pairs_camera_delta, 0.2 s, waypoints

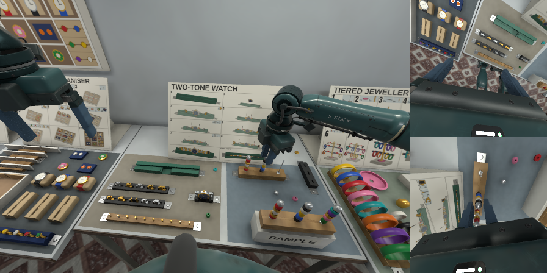R 205 70 531, 0 77 64, 22 63 -75, 23. L -300 -8 328, 0 76 65, 99 -7 9, 110. Base. Camera 493, 0 -77 -64

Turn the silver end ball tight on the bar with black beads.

R: position x=+0 y=-1 z=-1 rotation rx=+0.0 ry=-19.9 rz=-16.7 | L: position x=+0 y=+0 z=+0 | base forward=+0 left=+0 turn_left=+0.0
